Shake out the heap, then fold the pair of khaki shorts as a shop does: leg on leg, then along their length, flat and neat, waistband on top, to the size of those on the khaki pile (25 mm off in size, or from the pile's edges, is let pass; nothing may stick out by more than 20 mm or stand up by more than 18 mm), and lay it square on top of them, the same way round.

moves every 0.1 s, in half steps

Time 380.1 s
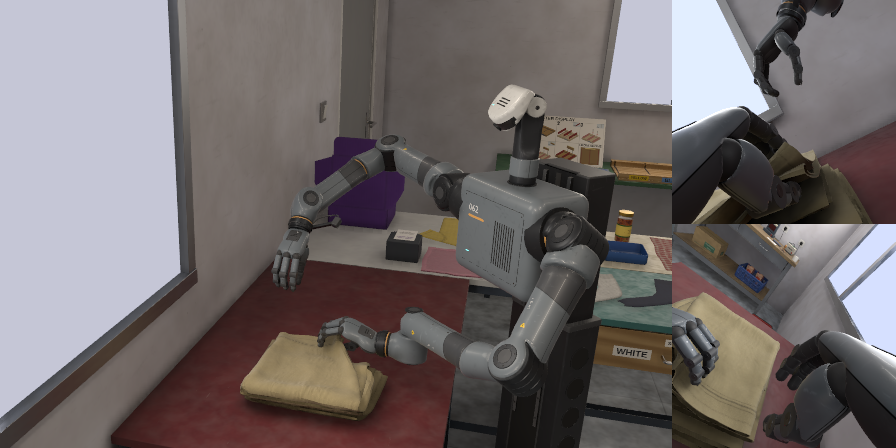C518 R479674654495599487468486406040t517518624i526575625m506575625r485575621e546605743 L503706638430562535564576491022t517472623i525434625m506433624r486434621e594667542

Li500501500
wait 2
Lt501501501
hold
L501500499
L511500497
L523500495t500501500
L528500492
L528500492t499501500
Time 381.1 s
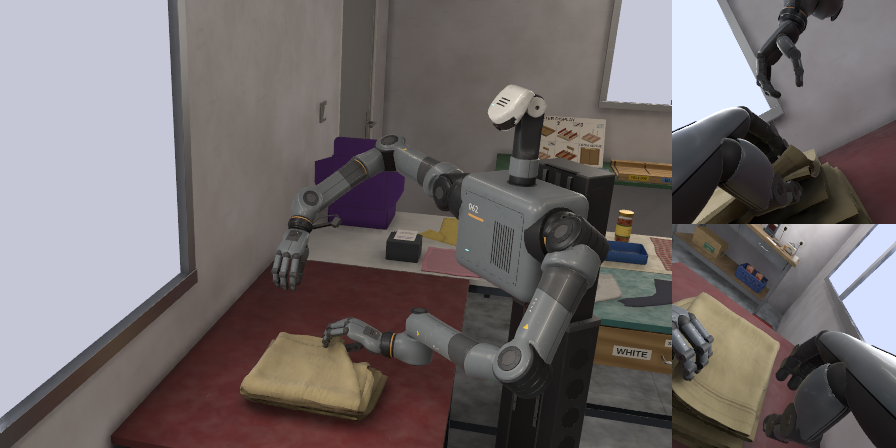C518 R479674655495599487468486406040t517518624i526575625m506575625r485575621e546606743 L507706637430562535564576491022t518472624i525434625m506433624r486434621e596667540

L530494493
L530488493
L530486493
L527486491499500499500
L517480481490506493500t500499499
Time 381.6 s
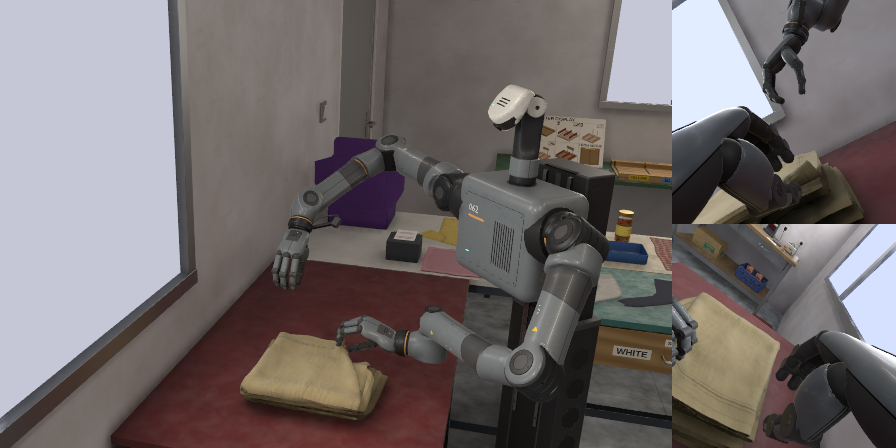C518 R479674654495599487468486406040t517518624i526575625m506575625r485575621e546606743 L515703634430563535564576491023t517473624i525434625m506433624r486434621e601666535

L508476470483514486500
L502474465482518484500
L502474465481518483500
L503474469481516483500e461400463
L505474473482516484500e440370478
